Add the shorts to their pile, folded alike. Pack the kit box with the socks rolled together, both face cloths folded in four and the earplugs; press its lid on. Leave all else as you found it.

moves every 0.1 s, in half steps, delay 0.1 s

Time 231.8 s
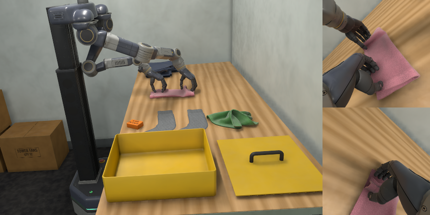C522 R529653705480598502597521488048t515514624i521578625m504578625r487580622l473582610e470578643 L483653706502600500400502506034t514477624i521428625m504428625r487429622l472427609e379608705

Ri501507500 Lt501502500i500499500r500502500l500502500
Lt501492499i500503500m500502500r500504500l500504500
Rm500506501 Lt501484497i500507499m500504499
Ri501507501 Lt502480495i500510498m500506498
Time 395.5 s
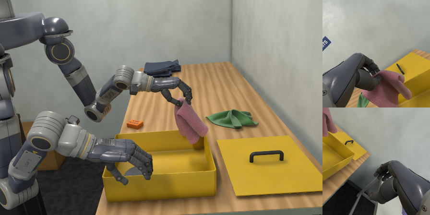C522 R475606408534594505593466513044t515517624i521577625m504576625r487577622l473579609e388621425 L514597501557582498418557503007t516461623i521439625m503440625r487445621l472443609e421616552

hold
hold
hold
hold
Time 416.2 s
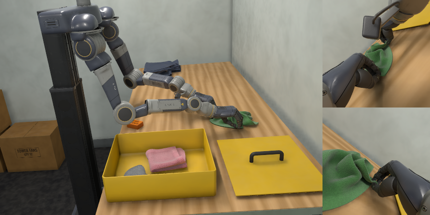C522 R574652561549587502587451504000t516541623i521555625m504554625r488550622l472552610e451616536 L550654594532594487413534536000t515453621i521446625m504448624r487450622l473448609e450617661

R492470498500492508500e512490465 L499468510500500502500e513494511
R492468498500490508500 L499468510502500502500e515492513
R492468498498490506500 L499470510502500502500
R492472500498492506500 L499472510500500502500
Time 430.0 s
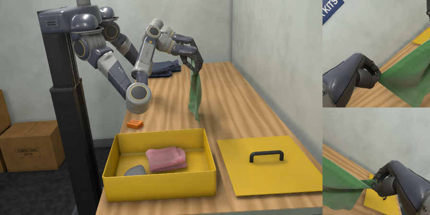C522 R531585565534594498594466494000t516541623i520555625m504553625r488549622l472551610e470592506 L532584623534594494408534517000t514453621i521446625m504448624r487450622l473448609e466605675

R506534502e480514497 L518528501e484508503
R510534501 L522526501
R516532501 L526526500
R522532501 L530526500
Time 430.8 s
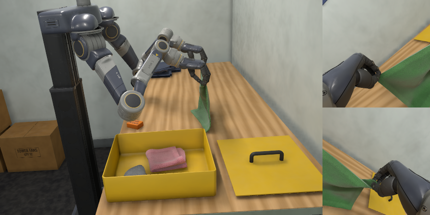C522 R539600565534594498594466494000t516541623i520555625m504553625r488549622l472551610e463598506 L544597623533594494408534518000t514453621i521446625m504448624r487450622l473448609e461608674

R534530500 L532528498
R532530500 L530528498
R528532500 L530528500
R528532500 L530528502
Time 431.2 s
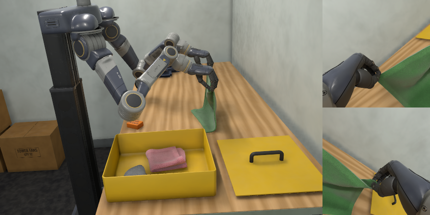C522 R547607565534594498594466494000t516541623i520555625m504553625r488549622l472551610e464598507 L552603622533594494408534518000t514453621i521446625m504448624r487450622l473448609e462608674

R528532498 L528528500
R526530498 L526528498
R524530501 L524528499
R524528501e508496506 L524526501e508494502
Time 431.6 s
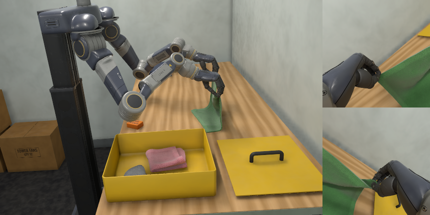C522 R554614565534594498594466494000t516541623i520555625m504553625r488549622l472551610e464599508 L559610622533594494408534518000t514453621i521446625m504448624r487450622l473448609e462608673

R522528499e510494503 L524526501e508494504
R522526499 L522526501
R520524501 L518524499
R518522499 L516520501
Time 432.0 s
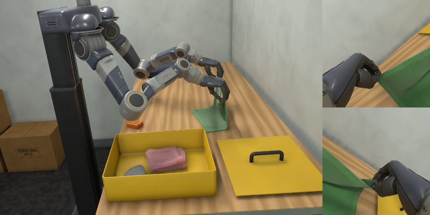C522 R560621565534594498594466494000t516541623i520555625m504553625r488549622l472551610e465599509 L564616622533594494408534518000t514453621i521446625m504448624r487450622l473448609e464607673

R510514499 L510512499
L502502500
hold
hold
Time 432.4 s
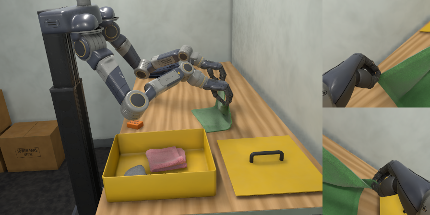C522 R563624565534594498594466494000t516541623i520555625m504553625r488549622l472551610e466599511 L567619622533594494408534518000t514453621i521446625m504448624r487450622l473448609e464607672

hold
hold
hold
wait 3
R496506502 L486506503500498498500
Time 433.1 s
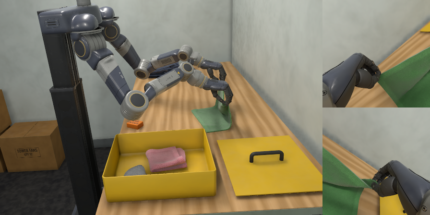C522 R562624565534594498594466494000t516541623i520555625m504553625r488549622l472551610e466599511 L567619622534594494408534518000t514453621i521446625m504448624r487450622l473448609e464607672

R496516506500498498500 L476512507
R496520508500496498500 L470516508500498498500
R496520506500496498500 L470518508500496498500
R494520506500496496500 L468518508498496496500
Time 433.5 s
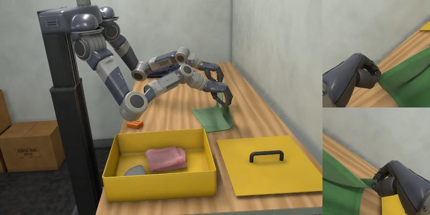C522 R562627566535594498594465496000t516541623i520555625m504553625r488549622l472551610e465601511 L563622624535594494408535516000t514453621i521446625m504448624r487450622l473448609e459610672

R492520506500496496500 L468520508
R492522504500496498500 L466522506500498496500
R492522502500496496500 L464522502500496496500
R488520501e484508499 L462522500500496494500
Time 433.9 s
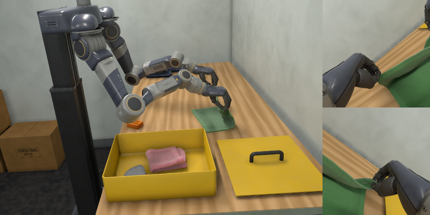C522 R561632567537593499593463499000t516541623i520555625m504553625r488549622l472551610e462603512 L557626625537593494408538514000t514453621i521446625m504448624r487450622l473448609e449616669

R482520503500496496500 L462524502500496494500
R480518503500496494500 L462524500500498494500
R476518505500496494500 L462524500500498494500
R476518503500498496500 L464526500500496494500
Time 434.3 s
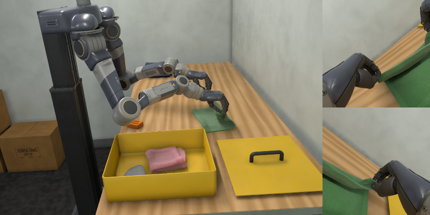C522 R558637568540592500592460501000t516541623i520555625m504553625r488549622l472551610e457606512 L549632625542591494410542511000t514453621i521446625m504448624r487450622l473448609e436620662

R476518501500498496500 L464526500500496494500
R476518501500496496500 L464526498500496494500
R476520501500496496500 L466526500500496494500
R478518501502498494500 L468528500500496494500
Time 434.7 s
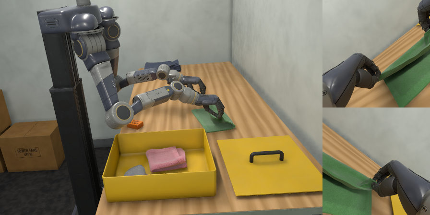C522 R554641568543590501590457504000t516541623i520556625m504553625r488549622l472551610e449610513 L541637625546589495412546508000t514453621i521446625m504448624r487450622l473448609e422621652

R480518501502498494500e470512504 L468528498500498494500
R480516499500498496500e474508502 L470528498500498496500
R480516499500498496500 L472526496500496496500
R482516499500498496500 L474526496500496496500e466486462
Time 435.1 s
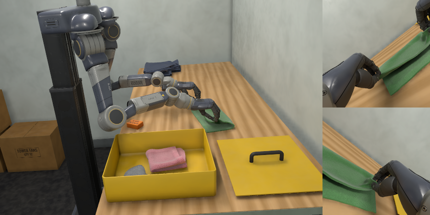C522 R549645568547588502588453505000t516542623i520556625m504553625r488549622l472551610e442613514 L535644625549587496413550507000t514453621i521446625m504448624r487450622l473448609e410620642

R482516499500498496500 L474526498500498496500e470488466
R482514499 L478524497500498496500e475488475
R484510499500498498500 L480522497
R490506501500498498500 L486512499500498498500
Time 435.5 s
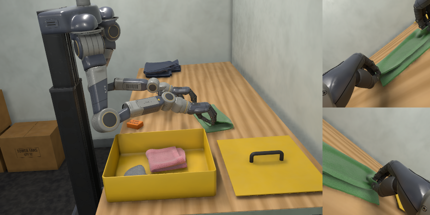C522 R546649568549587503587451506000t516542623i520556625m504553625r488549622l472551610e435615517 L530649624552585497415552505000t514453621i521446625m504448624r487450622l473448609e404617635

R496502500
hold
hold
R494494498 L496496500
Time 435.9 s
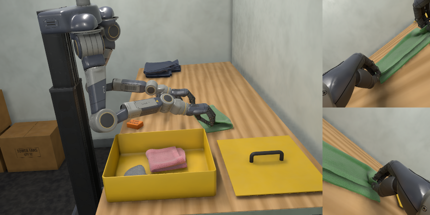C522 R545650568550587504586450507000t516542623i520556625m504553625r488549622l472551610e433616517 L528651623553585498415553504000t514453621i521446625m504447624r487450622l473448609e402616633

R490490497 L494490500
R490488493 L492490500
R488490493 L490490501
R488494493 L490494501
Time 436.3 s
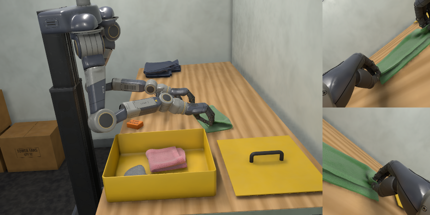C522 R543648567550587504586450507000t516542623i520556625m504553625r488549622l472551610e432615516 L528650623553585498415553504000t514453621i521446625m504447624r487450622l473448609e401615633

R488496495 L490496499
R490500495 L490500499
R490502493 L490502501
R490506495 L492504500
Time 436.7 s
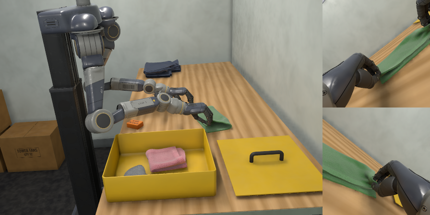C522 R541648565550587504586450507000t516542623i520556625m504553625r488549622l472551610e430615514 L526649623553585498415553504000t514453621i521446625m504447624r487450622l473448609e399614632

R490508495 L492506498
R490510495 L492510498
R492510496 L492510500
R496506498 L494504500
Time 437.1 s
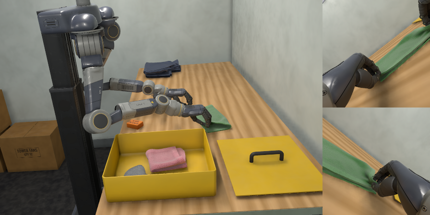C522 R539649564550587504586450507000t516542623i520556625m504553625r488549622l472551610e428615513 L524651623553585498415553504000t514453621i521446625m504447624r487450622l473448609e398614631

hold
R498500500
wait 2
R498498498t500509497i500493498m500498499r500502500l500502500 L498498502t502497499i499505498m500501499r500499500l500498500
R500498496500500502500t499500500i501499499m500503500r500507500l500505500 L496498504498500502500t501506502i500499500m500496500r500494500l500494500
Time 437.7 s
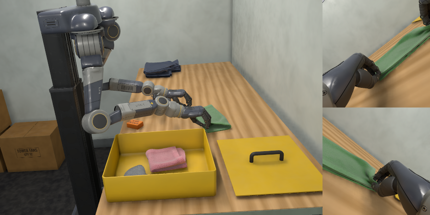C522 R539651564550587504586450507000t516542623i520556625m504553625r488549622l472551610e427615513 L524651622553585498415553504000t514453621i521446625m504447624r487450622l473448609e398614631

R502498494t499494502i501503500m500506501r500508500l500507500 Lt501512504i500496501m500494501r500492500l500493500
R502498494500500502500t499493502i500503500m500507501r500509500l500508500 L496498504500500502500t501512503i500494500m500493501r500491500l500494500
R500500494t499491501i500505500m500506500r500507500 Lt501509502m500495501r500494500l500493500
R500498496500500502500t500495500i500503500l501505500 L496498502500500502500t500505500i500496500r500496500
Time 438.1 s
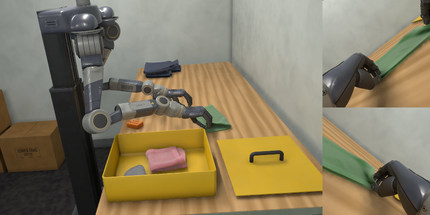C522 R539651562548587504587451507006t515537624i521558625m504558625r488557622l472558610e428614512 L523651623552586497415552504005t515463624i521442625m504442625r487442622l473441609e397614632

R500498496t500495500i500504500m500504500r500504500l501506500 L496500502500500504500t500505500i500496500m500496500r500496500l500495500
R500498494498500502500t500495500r500503500 L496500504i500496500l500496500
R501500488498498504500t499495500i500504500m500504500r500504500l500504500 L496498508500500504500t500504500i500496500m500496500r500496500l500496500
R501498484498498506500r500503500l500503500 L497496512500500506500t500504500i500496500m500496500r500496500l500496500
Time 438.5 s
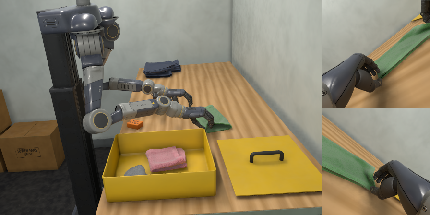C522 R540651561547588503588453507018t515530625i521563625m504563625r488563622l473565610e429613510 L523651624550587498413550504017t515469624i521437625m504437625r487437622l473435609e397614633

R501498482500498506500t500498500i500503500m500503500r500504500l500504500 L497494514500500506500t500504500l500497500
R501498482500496506500t500497500i500503500m500503500r500504500l500504500 L497494512500500506500t500504500i500496500m500496500r500496500l500496500
R501498480498496506500i500504500m500503500l500503500 L497496514500500506500t500503500
R501496482498496506500t500497500m500503500r500503500l500503500 L497494512500500506500t500503500i500497500m500497500r500497500l500497500
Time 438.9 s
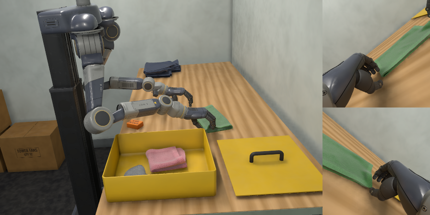C522 R540651557543590504590457509025t515527625i521567625m504567625r487568622l473570610e432609504 L522650626546589498411546504026t515474624i521433625m504433625r487432622l473430609e398615635

R501486486500496506500i500503500m500503500 L499488514500500506500
R501476488498494508500t500497500i500503500m500503500r500503500l500503500 L501480516500502506500t500503500i500498500m500497500r500497500l500497500
R501472490498492508500i500502500 L503476516500502506500r500498500l500498500
R502472492498492508500t500497500i500502500m500502500r500502500l500503500 L503478516500502506500t500503500i500497500m500498500r500498500l500498500
